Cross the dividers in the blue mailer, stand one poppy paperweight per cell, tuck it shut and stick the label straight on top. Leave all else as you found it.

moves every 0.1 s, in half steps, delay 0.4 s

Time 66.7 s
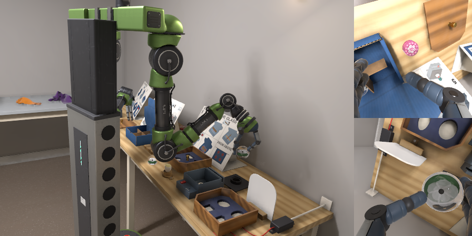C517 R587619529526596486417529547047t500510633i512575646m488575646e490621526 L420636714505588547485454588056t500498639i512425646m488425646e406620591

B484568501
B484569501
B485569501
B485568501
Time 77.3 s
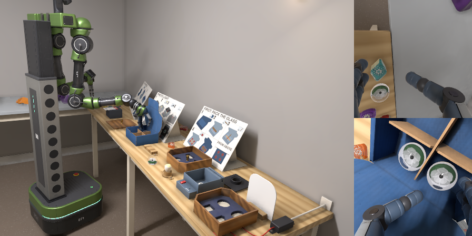C517 R460656702548587495422545544052t500505637i512575646m488575646e334620703 L297645900489592537452462579056t500498639i512425646m488425646e273620791

R502440418499520499500 L555520520492468500500
R502450426499518499500
R500466450 L503502497499496499500
hold
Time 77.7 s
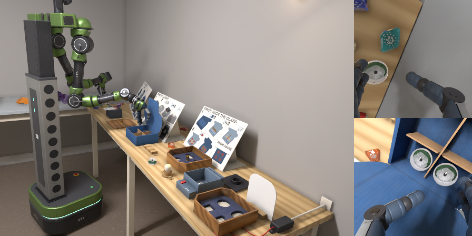C517 R458646696548588493424545546050t500507636i512575646m488575646e333620704 L317654908477595522424469557056t500498639i512425646m488425646e293610816

R499494493500502500500
hold
hold
hold
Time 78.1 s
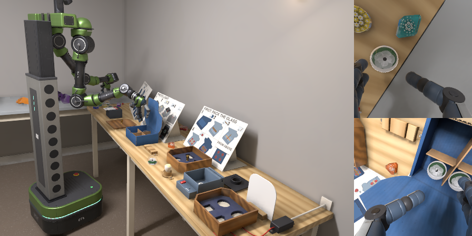C517 R459637683547587488429546554050t500508636i512575646m488575646e337620706 L324657910474595515417470546056t500498639i512425646m488425646e301603825

R499500499
hold
R499502499
hold
